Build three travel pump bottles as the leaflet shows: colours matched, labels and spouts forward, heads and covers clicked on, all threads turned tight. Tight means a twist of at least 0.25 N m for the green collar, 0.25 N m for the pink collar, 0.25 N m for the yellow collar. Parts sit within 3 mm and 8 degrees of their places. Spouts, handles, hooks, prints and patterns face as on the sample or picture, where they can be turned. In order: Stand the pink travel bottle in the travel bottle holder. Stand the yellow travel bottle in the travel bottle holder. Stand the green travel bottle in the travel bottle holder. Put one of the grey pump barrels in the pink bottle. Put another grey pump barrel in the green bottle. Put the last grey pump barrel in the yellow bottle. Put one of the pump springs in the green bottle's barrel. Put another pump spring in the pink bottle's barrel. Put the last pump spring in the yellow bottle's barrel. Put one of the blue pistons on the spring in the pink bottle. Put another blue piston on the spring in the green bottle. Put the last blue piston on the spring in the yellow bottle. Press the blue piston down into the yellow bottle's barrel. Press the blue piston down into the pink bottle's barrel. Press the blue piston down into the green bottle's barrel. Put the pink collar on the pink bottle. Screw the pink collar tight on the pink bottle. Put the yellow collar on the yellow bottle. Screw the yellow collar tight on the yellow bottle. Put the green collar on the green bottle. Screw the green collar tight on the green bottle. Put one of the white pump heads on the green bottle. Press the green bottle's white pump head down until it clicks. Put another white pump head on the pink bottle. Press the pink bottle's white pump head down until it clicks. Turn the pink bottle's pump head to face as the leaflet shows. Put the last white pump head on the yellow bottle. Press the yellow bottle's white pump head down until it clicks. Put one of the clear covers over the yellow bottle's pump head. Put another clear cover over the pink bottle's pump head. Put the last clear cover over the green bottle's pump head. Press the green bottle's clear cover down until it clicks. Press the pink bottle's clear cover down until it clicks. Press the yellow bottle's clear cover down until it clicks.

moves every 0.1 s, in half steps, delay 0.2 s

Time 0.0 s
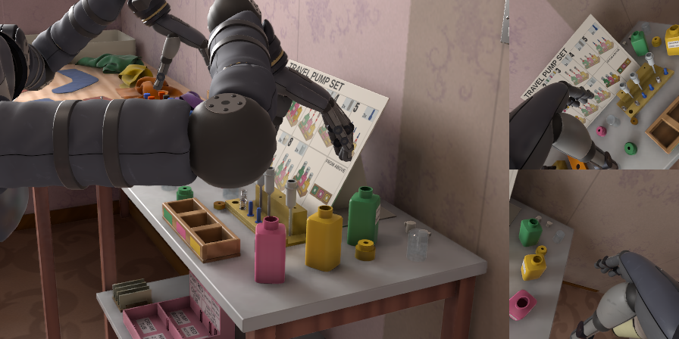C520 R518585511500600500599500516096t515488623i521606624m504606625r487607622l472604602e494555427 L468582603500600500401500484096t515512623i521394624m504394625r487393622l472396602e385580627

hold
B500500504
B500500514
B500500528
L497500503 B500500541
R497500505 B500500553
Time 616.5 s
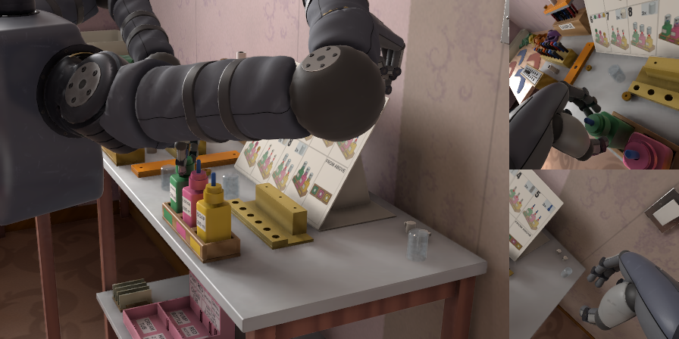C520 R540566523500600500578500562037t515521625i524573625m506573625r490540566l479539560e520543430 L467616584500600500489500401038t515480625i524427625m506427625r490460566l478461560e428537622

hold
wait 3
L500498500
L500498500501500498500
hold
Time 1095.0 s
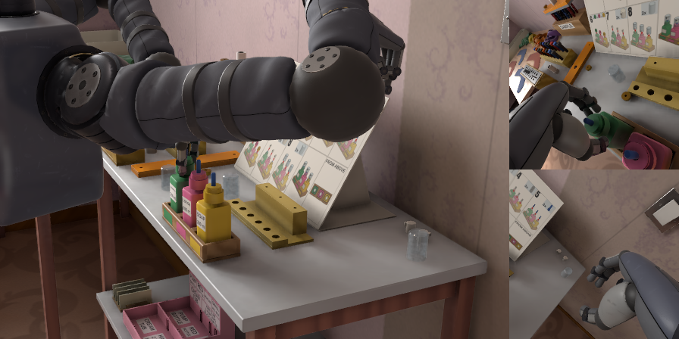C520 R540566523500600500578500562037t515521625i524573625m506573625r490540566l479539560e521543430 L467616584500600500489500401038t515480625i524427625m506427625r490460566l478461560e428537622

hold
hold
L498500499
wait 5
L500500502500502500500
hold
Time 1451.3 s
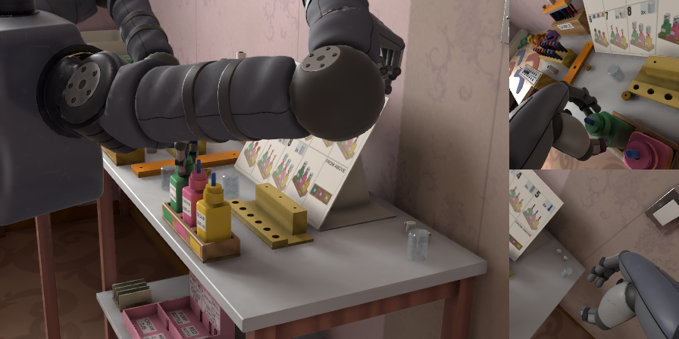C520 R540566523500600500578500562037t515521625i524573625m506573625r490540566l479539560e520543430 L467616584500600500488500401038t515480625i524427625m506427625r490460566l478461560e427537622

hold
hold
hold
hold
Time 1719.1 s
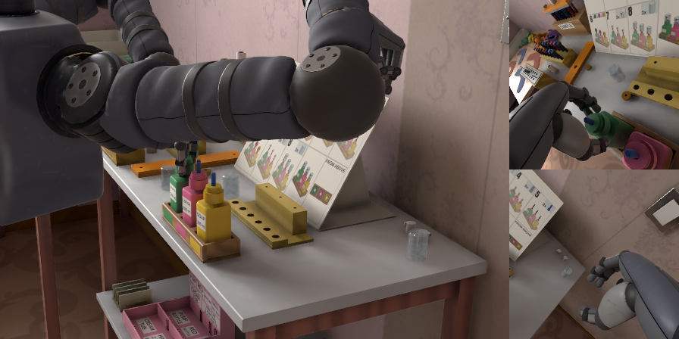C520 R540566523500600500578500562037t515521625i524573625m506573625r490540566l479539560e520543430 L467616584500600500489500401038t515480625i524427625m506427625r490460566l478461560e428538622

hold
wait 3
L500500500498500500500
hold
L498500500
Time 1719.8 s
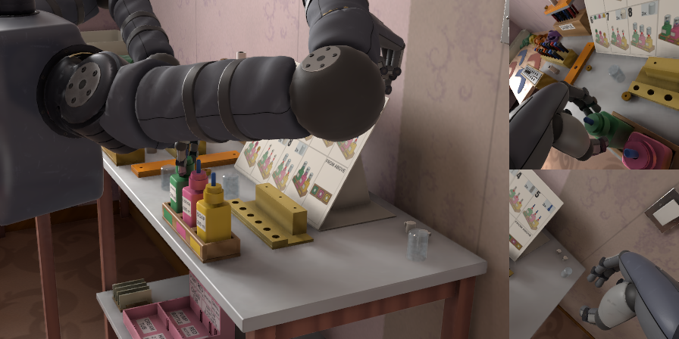C520 R540566523500600500578500562037t515521625i524573625m506573625r490540566l479539560e520543430 L467616584500600501489501401038t515480625i524427625m506427625r490460566l478461560e428538622

hold
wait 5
L500500502
L500500502500502500500
hold
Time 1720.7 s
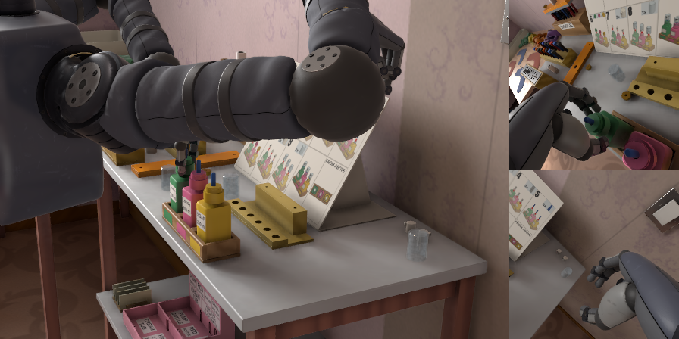C520 R540566523500600500578500562037t515521625i524573625m506573625r490540566l479539560e520543430 L467616584500600500489500401038t515480625i524427625m506427625r490460566l478461560e428538622

hold
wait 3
L500498498500498500500
hold
hold
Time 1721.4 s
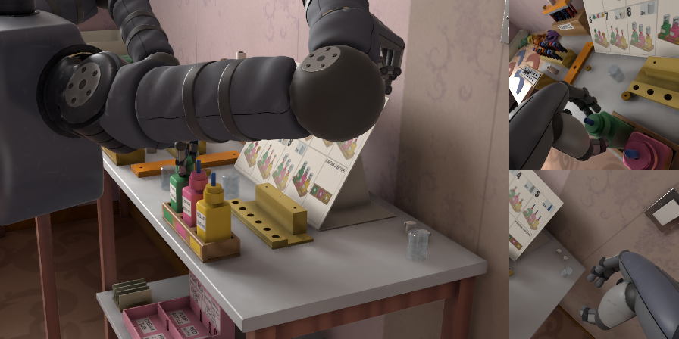C520 R540566523500600500578500562037t515521625i524573625m506573625r490540566l479539560e520543430 L467616584500600500488500401038t515480625i524427625m506427625r490460566l478461560e427538622

hold
hold
hold
L500502500
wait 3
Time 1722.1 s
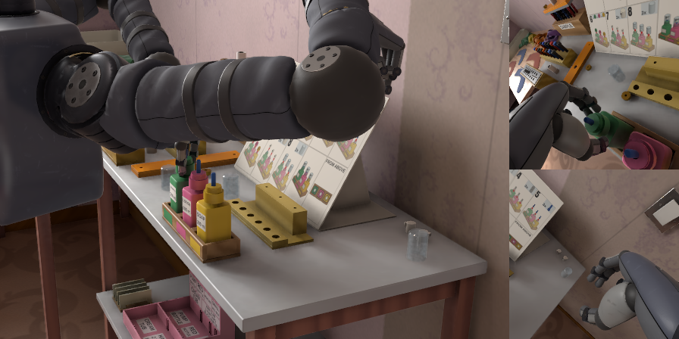C520 R540566523500600500578500562037t515521625i524573625m506573625r490540566l479539560e520543430 L467616584500600500489500401038t515480625i524427625m506427625r490460566l478461560e428538622

hold
hold
hold
L500500502502502500500
hold
L500500500500500500500
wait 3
L498500500
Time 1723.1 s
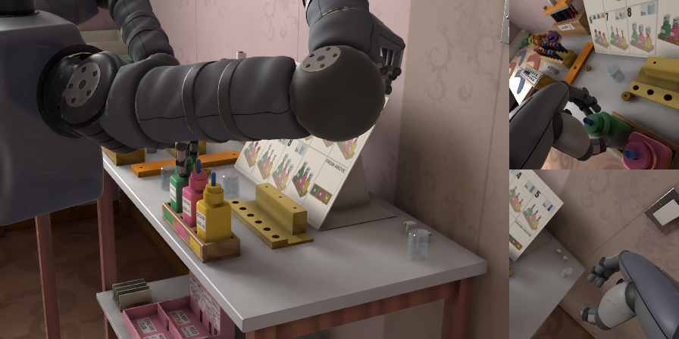C520 R540566523500600500578500562037t515521625i524573625m506573625r490540566l479539560e520543430 L467616584500600500488500401038t515480625i524427625m506427625r490460566l478461560e428538622

hold
L498498499
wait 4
L500500502498500500500
hold
hold
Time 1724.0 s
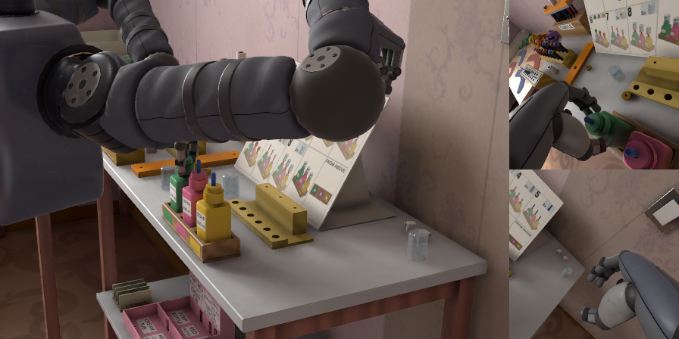C520 R540566523500600500578500562037t515521625i524573625m506573625r490540566l479539560e520543430 L467616584500600500488500401038t515480625i524427625m506427625r490460566l478461560e428538622

L500502500
hold
L500500500
hold
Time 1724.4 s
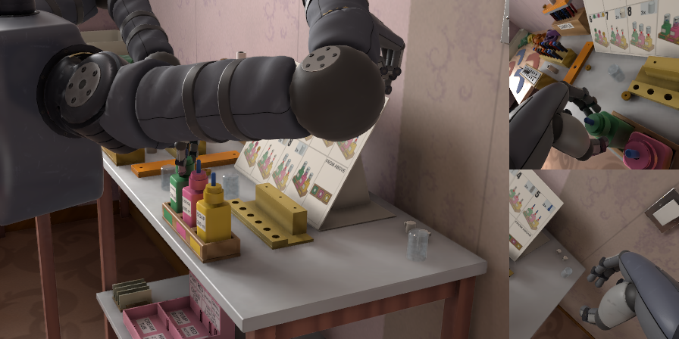C520 R540566523500600500578500562037t515521625i524573625m506573625r490540566l479539560e520543430 L467616584500600500488500401038t515480625i524427625m506427625r490460566l478461560e427538622

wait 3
L500500500500498500500
L500498498
hold
L500500500502500500500
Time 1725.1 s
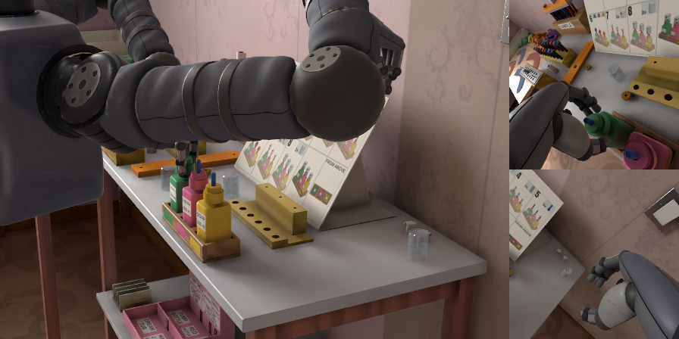C520 R540566523500600500578500562037t515521625i524573625m506573625r490540566l479539560e520543430 L467616584500600500489499401038t515480625i524427625m506427625r490460566l478461560e427538622

hold
hold
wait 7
L498500500498502500500
hold
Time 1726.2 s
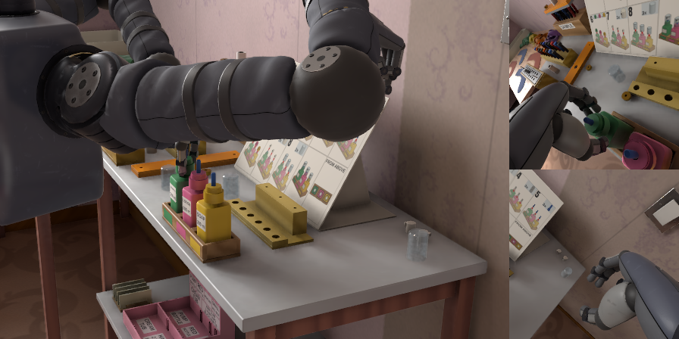C520 R540566523500600500578500562037t515521625i524573625m506573625r490540566l479539560e520543430 L467616584500600500489500401038t515480625i524427625m506427625r490460566l478461560e428538622

hold
hold
hold
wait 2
L500498500501500498500
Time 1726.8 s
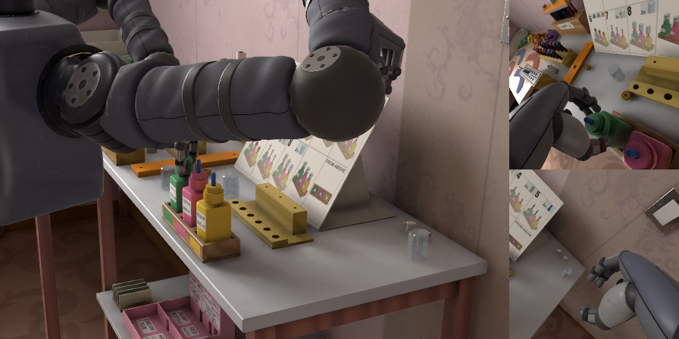C520 R540566523500600500578500562037t515521625i524573625m506573625r490540566l479539560e520543430 L467616584500600499488499401038t515480625i524427625m506427625r490460566l478461560e427538622

hold
L500500500
hold
hold
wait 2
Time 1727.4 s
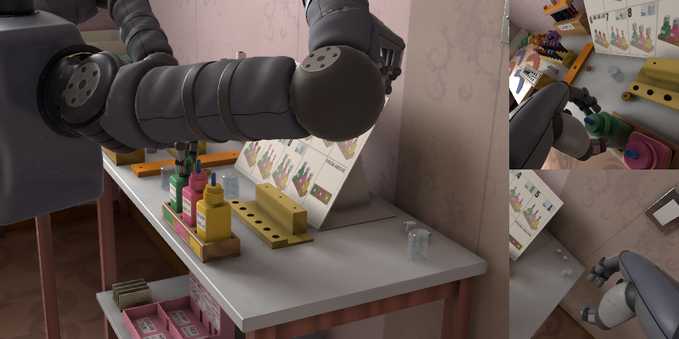C520 R540566523500600500578500562037t515521625i524573625m506573625r490540566l479539560e520543430 L467616584501600500488500401038t515480625i524427625m506427625r490460566l478461560e427538622

L500500500500500502500
L500500500499498502500
hold
hold
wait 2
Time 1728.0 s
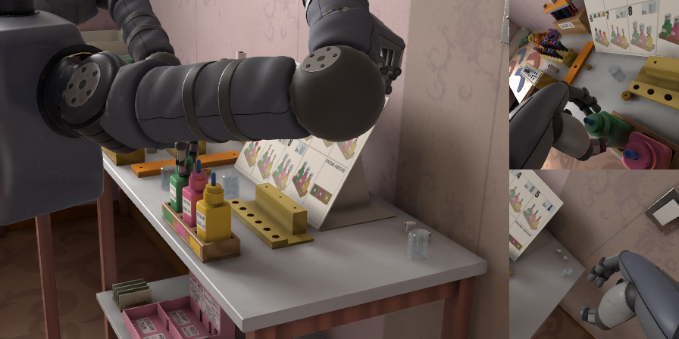C520 R540566523500600500578500562037t515521625i524573625m506573625r490540566l479539560e520543430 L467616584500600499489499401038t515480625i524427625m506427625r490460566l478461560e427538622

L500500500502502500500
hold
hold
hold
hold
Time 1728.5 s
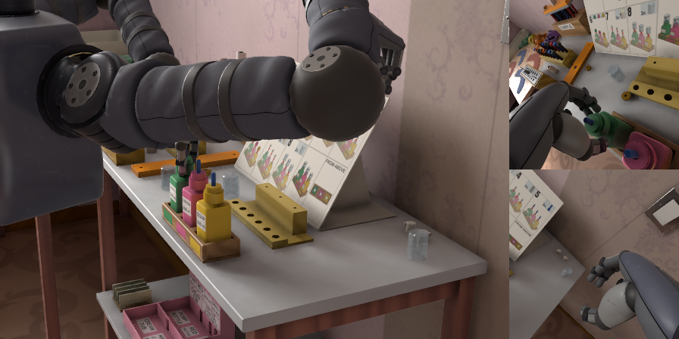C520 R540566523500600500578500562037t515521625i524573625m506573625r490540566l479539560e520543430 L467616584500600500488500401038t515480625i524427625m506427625r490460566l478461560e428538622

L498500499
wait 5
L500500502
hold
L500500502498498500500
L500500500
L500500500500500500500
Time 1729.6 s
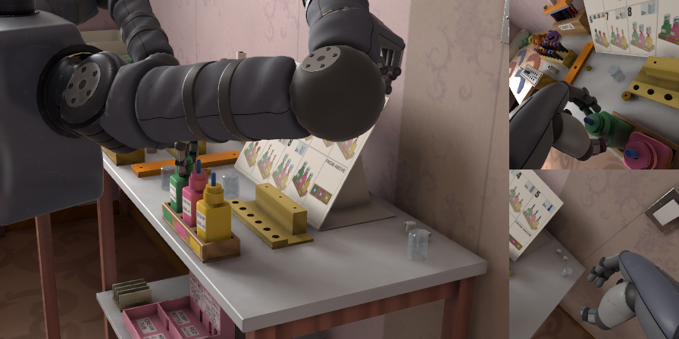C520 R540566523500600500578500562037t515521625i524573625m506573625r490540566l479539560e520543430 L467616584500600500488500401038t515480625i524427625m506427625r490460566l478461560e428538622

hold
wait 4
L500500498
L500500498502502500500
hold
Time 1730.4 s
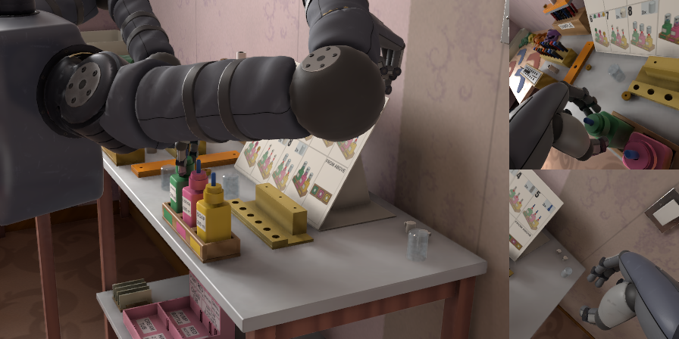C520 R540566523500600500578500562037t515521625i524573625m506573625r490540566l479539560e520543430 L467616584500600500489500401038t515480625i524427625m506427625r490460566l478461560e428538622

hold
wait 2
L500498500498498499500
L500498502
hold
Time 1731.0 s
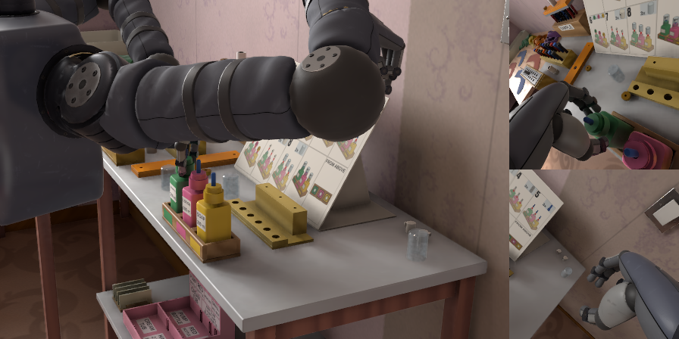C520 R540566523500600500578500562037t515521625i524573625m506573625r490540566l479539560e520543430 L467616584500600501488501401038t515480625i524427625m506427625r490460566l478461560e428538622

hold
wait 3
L498500499
L498500499500500502500
hold
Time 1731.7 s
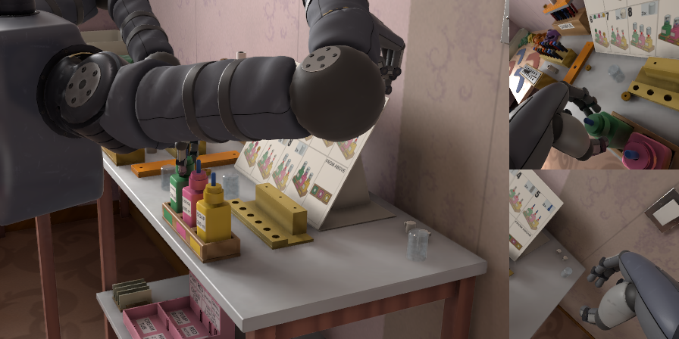C520 R540566523500600500578500562037t515521625i524573625m506573625r490540566l479539560e520543430 L467616584501600500489500401038t515480625i524427625m506427625r490460566l478461560e427538623

hold
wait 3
L500502500502500500500
hold
hold
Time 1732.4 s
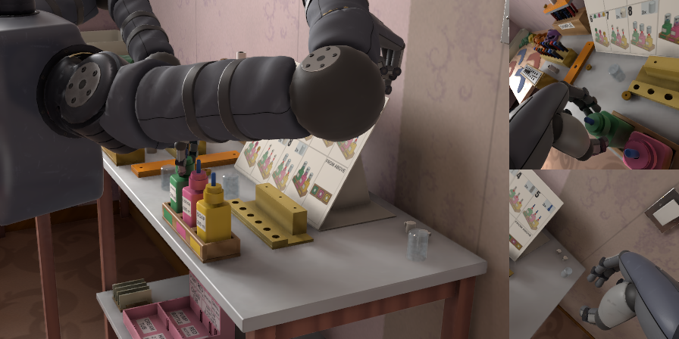C520 R540566523500600500578500562037t515521625i524573625m506573625r490540566l479539560e520543430 L467616584500600500489500401038t515480625i524427625m506427625r490460566l478461560e428538622

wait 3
L500498502
L502498501498500499500
hold
hold
